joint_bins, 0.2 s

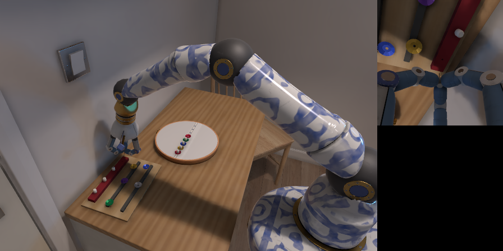R joints 0 54 2 69 -2 46 -1, 695 11 61, 20 1 -98, 98 5 20, 5, tips 0 -11 132, 9 5 131, -8 5 131. Torso joints 521. Base. Camera 204 462 626, 38 -72 -58, -88 -48 3

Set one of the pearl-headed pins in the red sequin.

135 102 126 174 130 84 130 0 128 128 128 128 128 128 128 128 128 128 128 128 128
